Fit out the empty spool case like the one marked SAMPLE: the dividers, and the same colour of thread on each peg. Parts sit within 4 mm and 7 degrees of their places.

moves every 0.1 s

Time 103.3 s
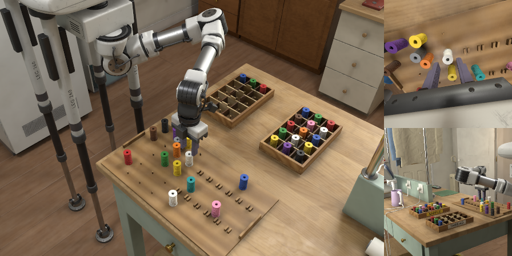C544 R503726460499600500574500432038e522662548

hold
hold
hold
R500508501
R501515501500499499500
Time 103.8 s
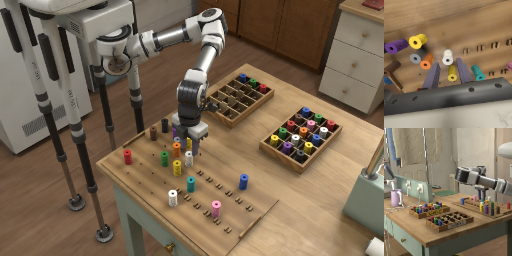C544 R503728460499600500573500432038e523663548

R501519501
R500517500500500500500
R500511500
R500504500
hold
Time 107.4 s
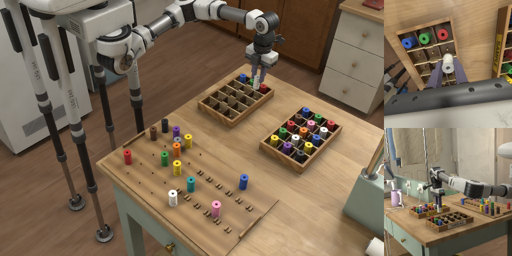C544 R567718543499600499573500432025e500673601

R502515503
R500505500
hold
hold
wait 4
R500509500
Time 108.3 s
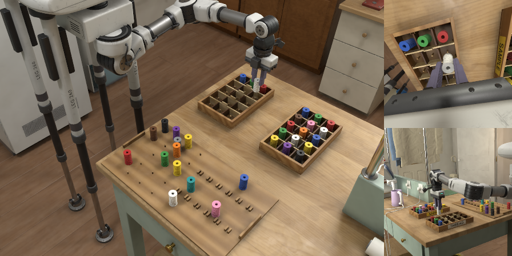C544 R567720543500600500573500432025e500675602

R500518501
R500521502
R500518501
R500515500
R500514500500500501500
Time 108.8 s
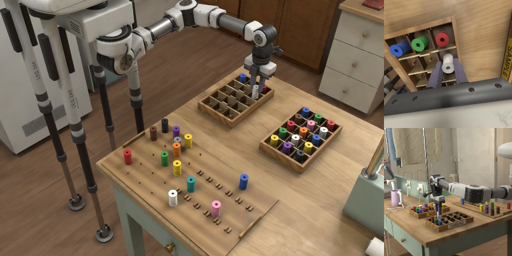C544 R567729543499600500573500432025e500680603

R500514501
R500514500
R500509500
hold
hold
R500500500500500500510
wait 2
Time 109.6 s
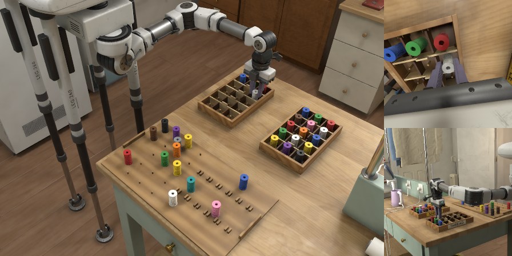C544 R567735544499600500573501432025e500682603

hold
hold
hold
R500494500
R500484500
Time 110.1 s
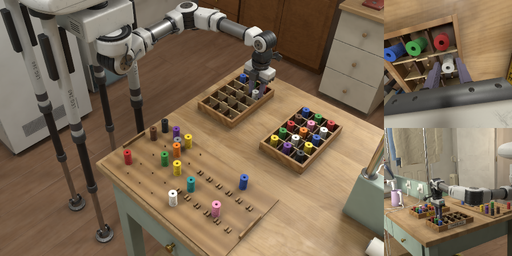C544 R567734544499600500573501432035e500682603

R498475493500500500503
R494469482
R490473468
R486486456
R483497448
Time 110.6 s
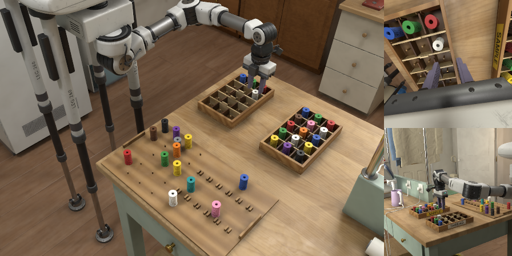C544 R563721531499600500573501432038e504675597

R482501446
R482501446
R482500446
R482500446
R482500447
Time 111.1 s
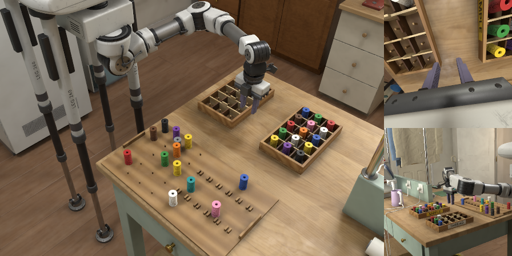C544 R554722503499600500573501432038e514673582

R482500447
R482500446
R482500446
R483500447
R483499447
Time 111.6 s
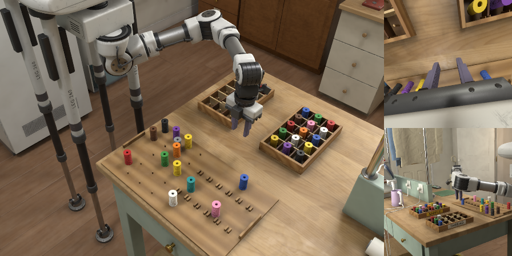C544 R544722474498600500573501432038e522671561

R482499446
R482500446
R482500446
R482500447
R482500447499500499500
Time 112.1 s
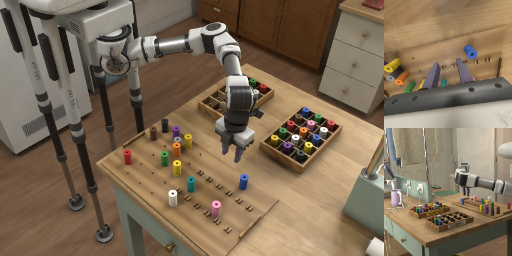C544 R534722446498600500573502432038e525670535

R483500446
R483500446
R483500447
R483502449
R486507459
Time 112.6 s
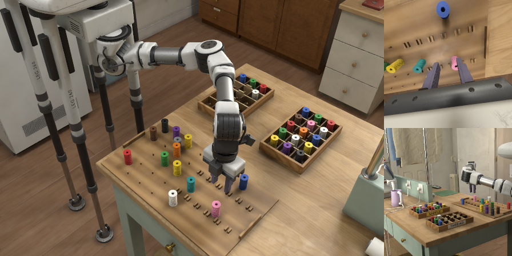C544 R525722418498600500573501432038e519671507

R492515475
R497515489
R499509497
R500502500
hold
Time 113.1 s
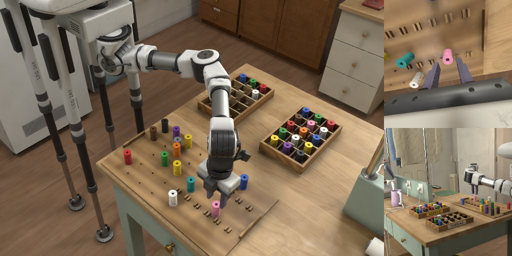C544 R522727411499600500573501432038e517673500

hold
hold
R501507501500499500500
R501515501
R501519501
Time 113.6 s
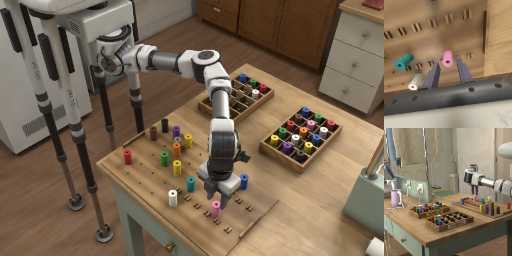C544 R523730411499600500574501433038e518675501

R500517500
R499511500
hold
hold
R501499500500500500462
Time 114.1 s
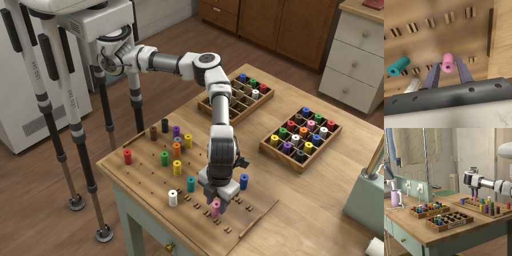C544 R523735411499600500574501433038e518677501

hold
R500500500
hold
hold
hold
R500499500
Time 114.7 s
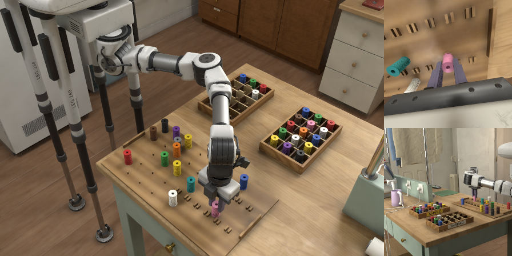C544 R523735411499600500574501433023e518677501

R500490500
R500479500
R500466500
R500457501
R502454510
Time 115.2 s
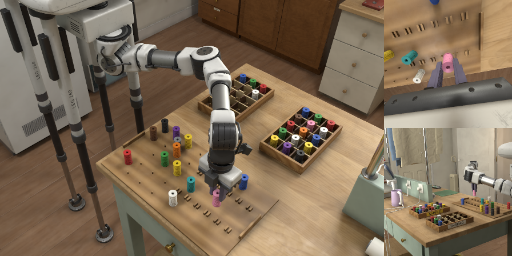C544 R523719412499600500574501433023e517671501

R505459522
R509475537
R512490547
R513499553
R513501554
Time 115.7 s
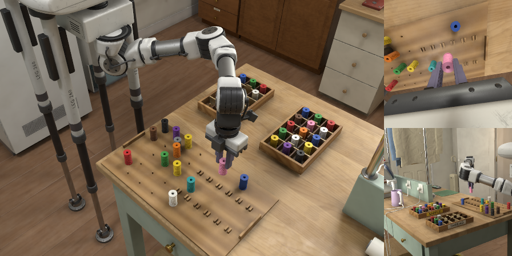C544 R528710434499600499574500433023e521664520

R513502554
R513501554
R513501554
R513501554
R513501553
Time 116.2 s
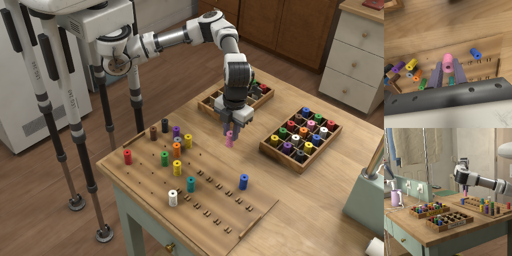C544 R535710462499600499574500433023e523665548

R513501553
R513501553
R513501554
R514501554
R514501554501501500500
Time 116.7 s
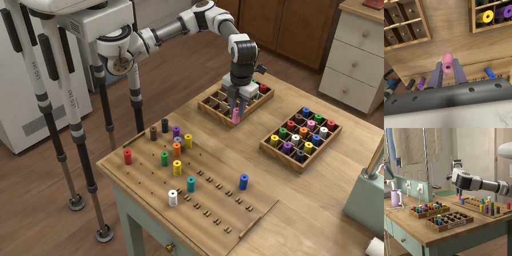C544 R543711491499600499574500433023e517667574

R513501553
R513500553
R513500554e475496536
R513501554e473492533
R513501554
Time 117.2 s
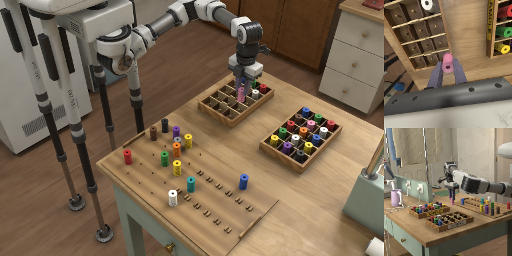C544 R550711519500600500573500432023e505667594

R513500553
R514500553
R513502553
R512508549
R510515543
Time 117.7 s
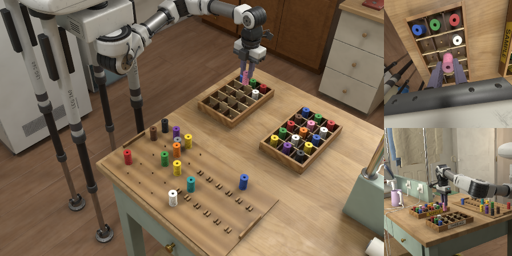C544 R556713547499600499573500432023e493671607

R507520528
R503521512
R501514503
R500505500
hold
hold
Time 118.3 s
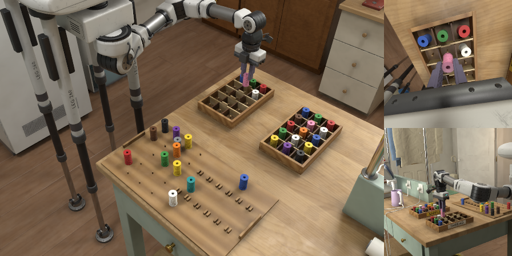C544 R558720552500600500573500432023e491675610

R500509500
R500517501
R500520502
R500518501
R500517501
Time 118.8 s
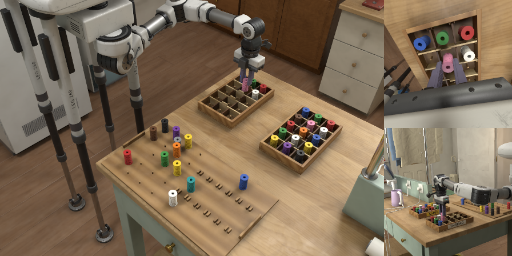C544 R558728552499600500573500432023e491679611

R500514500
R500514500
R500514500
R500509500
hold
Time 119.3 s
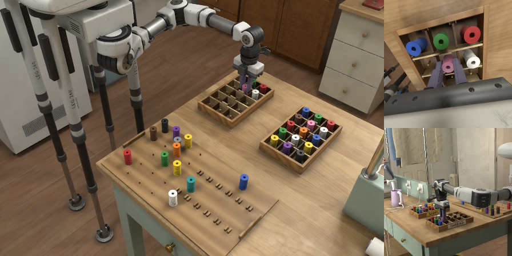C544 R558734552500600500573500432023e490682611

hold
R500501500500500500512
hold
hold
hold
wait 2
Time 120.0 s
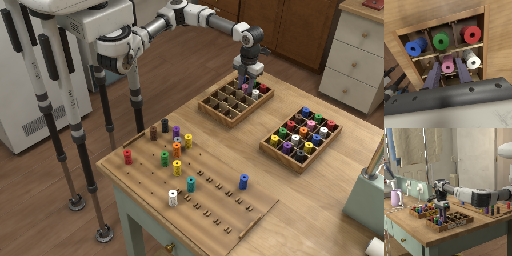C544 R558735552500600500573500432035e490683611

R500494500
R500484500
R500474494500500500503
R498468482
R496473467
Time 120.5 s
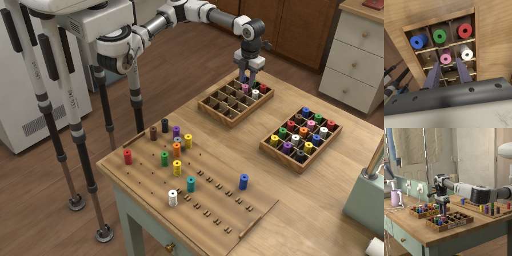C544 R557725549500600500573500432035e492678610

R495486452
R495497445
R494500443
R494500443
R494500443
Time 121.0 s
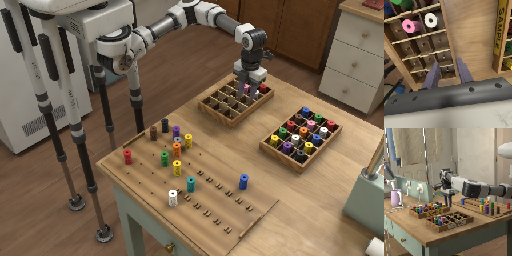C544 R554721521500600500573500432038e505673596

R494500443
R494500444
R494500444
R494500443
R494500443
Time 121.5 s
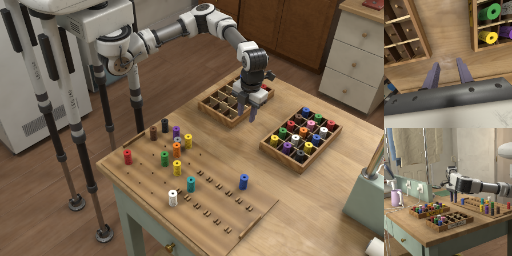C544 R551721491499600500573501432038e518671574

R495500444
R495500444
R494500443
R494500443
R494500444
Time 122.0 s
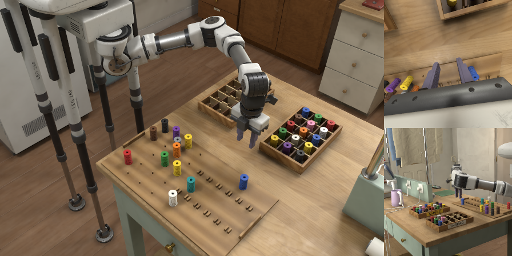C544 R548722461499600500573501432038e525670547

R494500444
R494502445
R496507456
R498515474
R499516490
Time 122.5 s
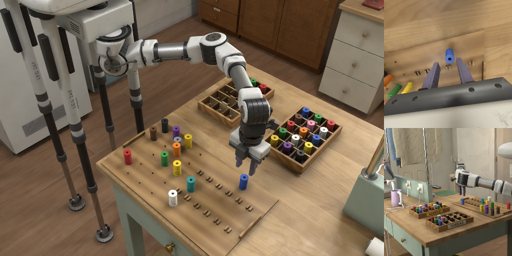C544 R545725437499600500573501432038e524673524

R500508497
hold
R500500500
R500500501500499500500
hold
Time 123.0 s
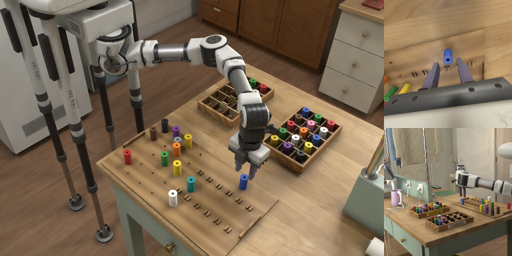C544 R545727436499600500574501433038e524674523

hold
R501508500
R501515501
R501519501
R500517501
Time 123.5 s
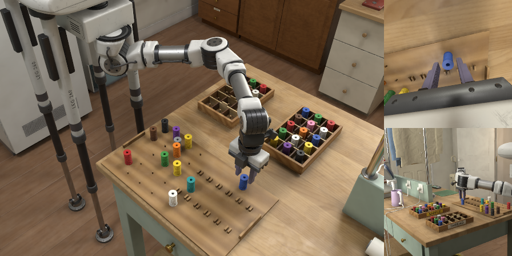C544 R546733436499600500574501433038e525676524

R500511500
R500504500
hold
R500499500500500500462
hold
hold
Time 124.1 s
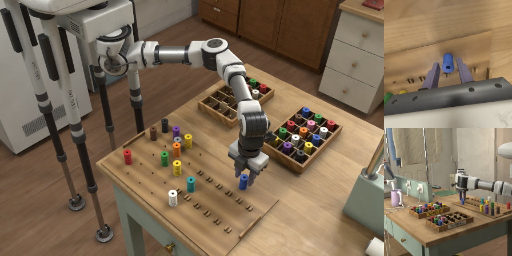C544 R545735436499600500574501433037e525677524

hold
hold
hold
R500499500
R500491500
R500480500
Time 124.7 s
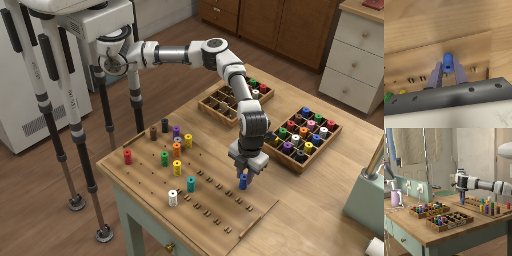C544 R545733436499600500574501433025e525677524

R500466500
R500458501
R501455509500496500500
R502460519500491500500
R503474529500487500500
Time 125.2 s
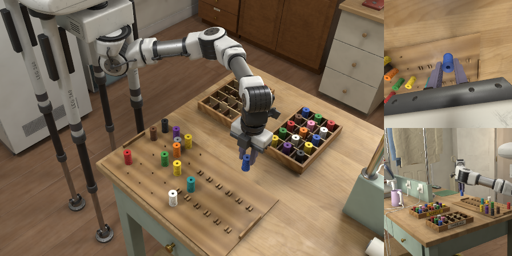C544 R546713440499600500578501437025e523666527

R504489536500484500500
R505497539500482500500
R506500540500481500500
R505501540500482501500
R505501539500482501500
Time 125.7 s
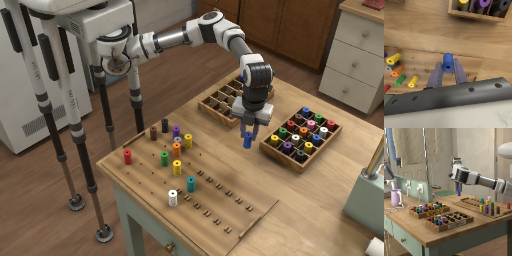C544 R549710461500600499594500465025e523663546

R505501539501482500500
R505501540501482500500
R505501540500482500500
R505501540500481500500
R505501539500482501500
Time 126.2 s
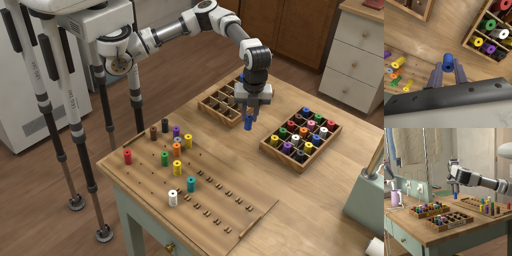C544 R551710482500600499600500499024e518662565

R505500539500482501500
R506500539501482500500
R505501540501482500500
R505501540500482500500
R505501540500482500500
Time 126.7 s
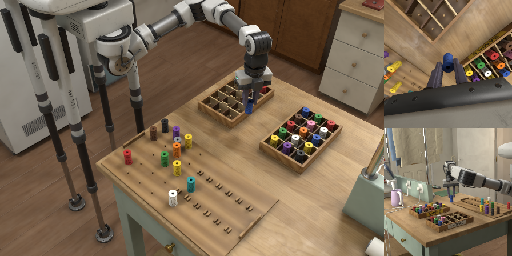C544 R554711503500600499595500532024e511660581

R506500540500482500500
R505500539500482500500
R505500539500482500500
R505502539501482500500
R505509538501482500500
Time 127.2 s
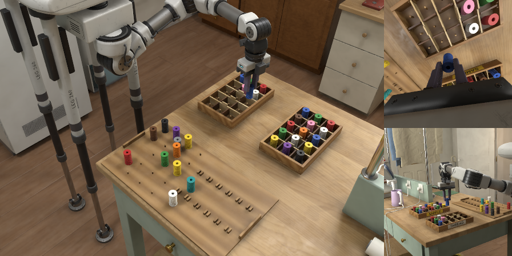C544 R557711524500600499579500561024e501659594

R505516535500484500500
R503520523500490500500
R501520511500495500500
R500514502
hold
